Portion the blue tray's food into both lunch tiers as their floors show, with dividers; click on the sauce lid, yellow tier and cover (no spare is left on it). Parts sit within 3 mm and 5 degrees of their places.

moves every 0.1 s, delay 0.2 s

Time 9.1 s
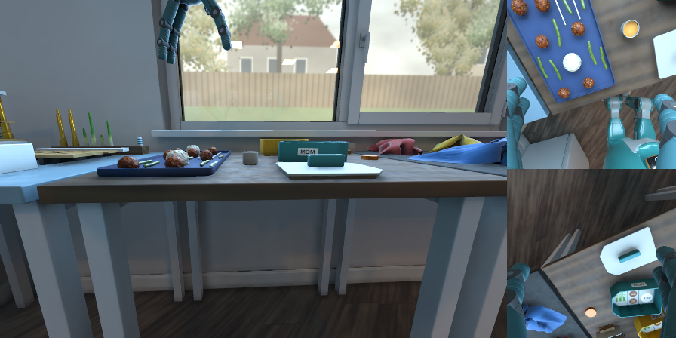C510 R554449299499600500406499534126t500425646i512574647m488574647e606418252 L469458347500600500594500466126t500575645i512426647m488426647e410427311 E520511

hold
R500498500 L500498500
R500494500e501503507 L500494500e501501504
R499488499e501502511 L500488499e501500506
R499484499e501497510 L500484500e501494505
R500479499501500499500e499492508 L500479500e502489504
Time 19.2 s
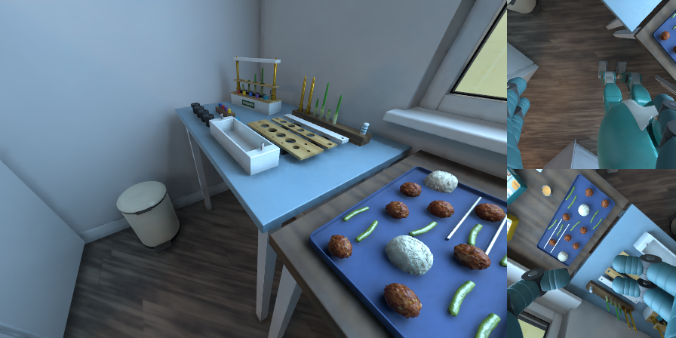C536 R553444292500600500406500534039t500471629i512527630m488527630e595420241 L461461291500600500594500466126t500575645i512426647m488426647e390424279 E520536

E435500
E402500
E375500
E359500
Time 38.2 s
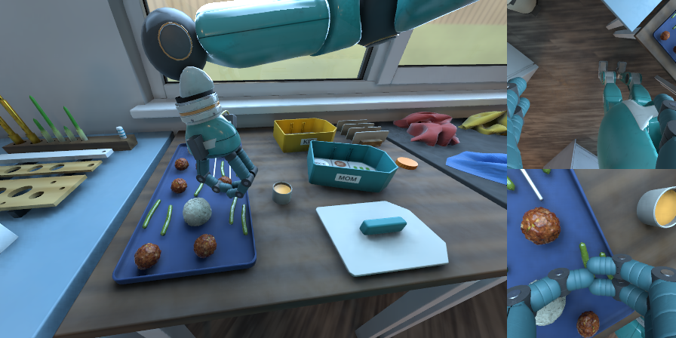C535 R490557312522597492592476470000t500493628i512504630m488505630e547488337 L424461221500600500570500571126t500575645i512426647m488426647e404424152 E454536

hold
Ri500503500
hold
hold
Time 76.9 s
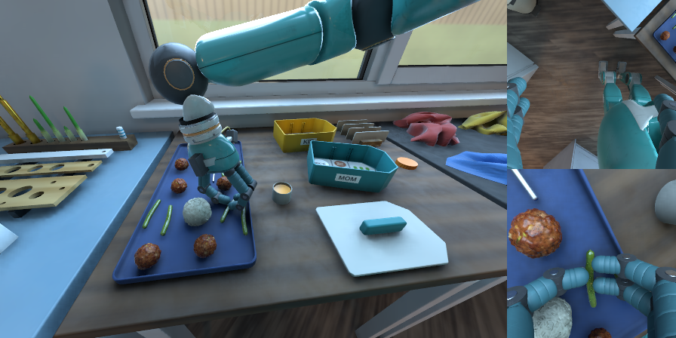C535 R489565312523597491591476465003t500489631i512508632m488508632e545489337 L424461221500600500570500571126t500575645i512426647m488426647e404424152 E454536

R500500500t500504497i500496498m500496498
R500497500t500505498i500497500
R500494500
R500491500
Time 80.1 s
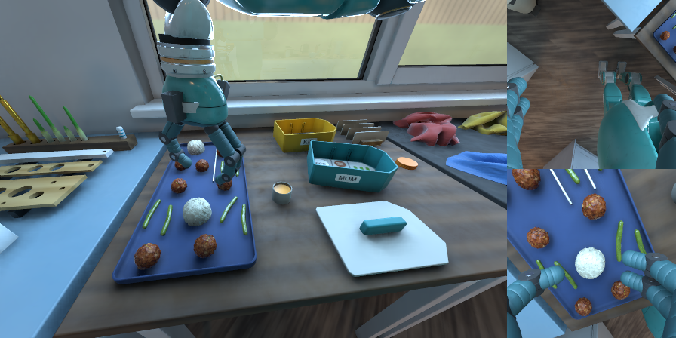C535 R476543313488599505593512464063t500462638i512542643m488542643e551479339 L424461221500600500570500571126t500575645i512426647m488426647e404424152 E454536

R497500500t500481500m500519500
R499500500500500501500
hold
hold
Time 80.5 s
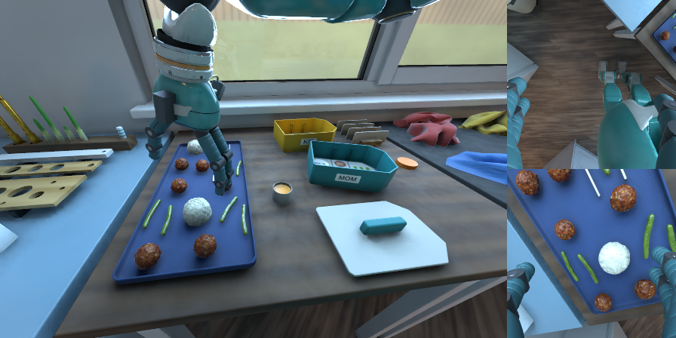C535 R471542313476597509590525465126t500428646i512572647m488572647e552480339 L424461221500600500570500571126t500575645i512426647m488426647e404424152 E454536

R500507503
R500516507
R500522507
R500523505
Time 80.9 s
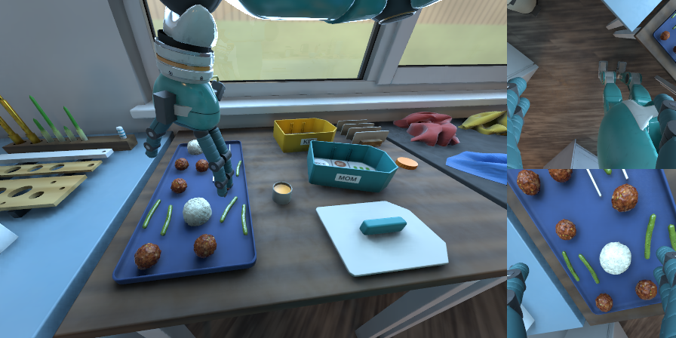C535 R471543313476597509590526465126t500425645i512574647m488574647e553481339 L424461221500600501570500571126t500575645i512426647m488426647e404424152 E454536

R500520502
R500515501
R501510500
R500507500
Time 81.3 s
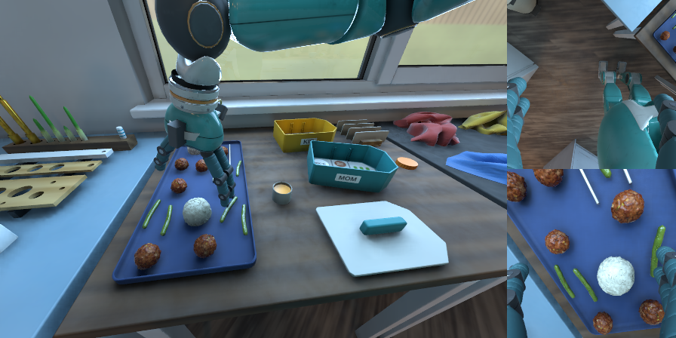C535 R471552315476597509590526465126t500425645i512574647m488574647e554485338 L424461221500600500570500571126t500575645i512426647m488426647e404424152 E454536

R498504500
R496502501
R494500502
R492500503
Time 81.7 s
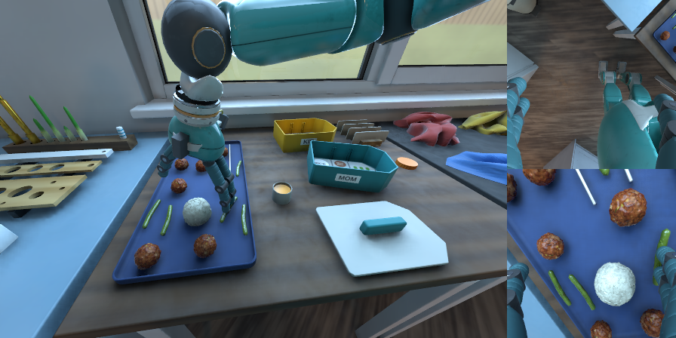C535 R471556316476597509590526465126t500425645i512574647m488574647e553487338 L424461221500600500570500571126t500575645i512426647m488426647e404424152 E454536

R492500504m500499500
R493500503
R495500502
hold
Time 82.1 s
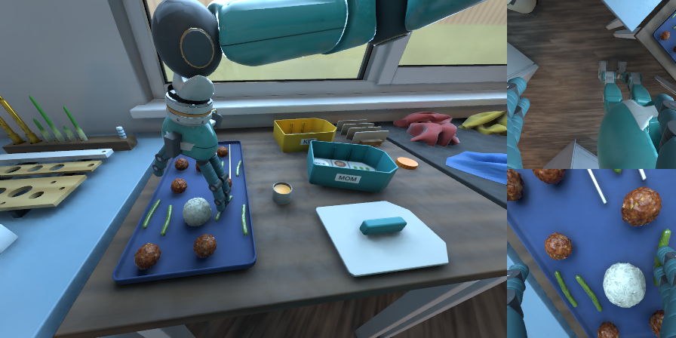C535 R468556317476597509590525465126t500425645i512574647m488574647e551487338 L424461221500600500570500571126t500575645i512426647m488426647e404424152 E454536

hold
R500496500
R500492500
R500485500
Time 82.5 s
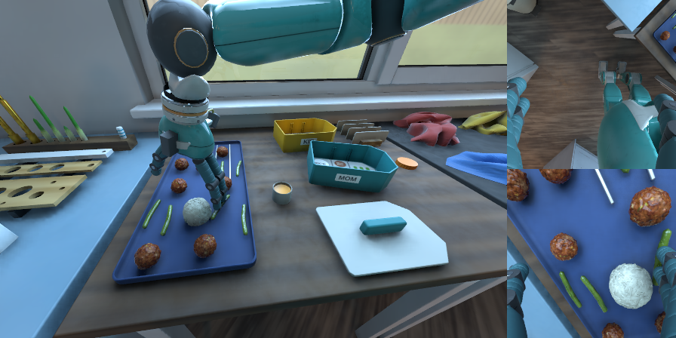C535 R467556317476597509590526465126t500425645i512574647m488574647e550488338 L424461221500600500570500571126t500575645i512426647m488426647e404424152 E454536

R500480500
R500476500
R502477500t500504500i500496500m500496500
R506486497498500497500t500512500i500488500m500488500
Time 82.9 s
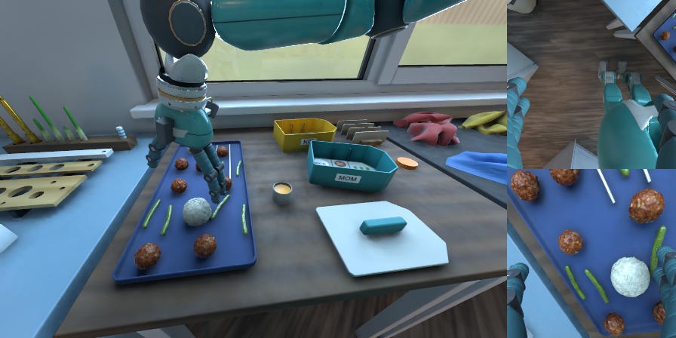C535 R467550317476597509590526465126t500425645i512574647m488574647e550484338 L424461221500600500570500571126t500575645i512426647m488426647e404424152 E454536

R511496495497500493500t500512500m500488500
R514501494497500491500t500511500i500490500m500489500
R514502494497500491500t500508500i500490500m500489500
R514502494497500491500t500506500i500489500m500489500
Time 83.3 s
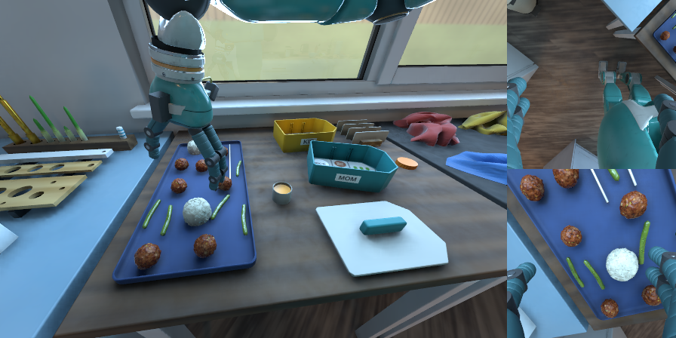C535 R469543316480598507591521465112t500434646i512564647m488563647e550480339 L424461221500600500570500571126t500575645i512426647m488426647e404424152 E454536

R514502494497500492500t500505500i500490500m500489500
R515502493496501492500t500506499i500490499m500489499
R514502494497501491500t500507500i500489497m500489495
R512504495497500491500t500508500i500489493m500488490
